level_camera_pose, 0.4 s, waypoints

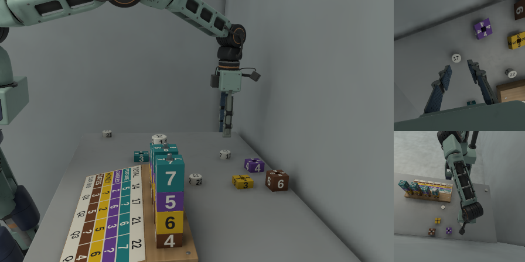R 98 294 1084, -1 100 0, 13 0 -99, 48. Base. Camera 1197, 1 27 96, 100 -4 0
R525574521499600500513500401048 B500500500

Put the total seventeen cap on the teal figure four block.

R526578523500600500513500401048
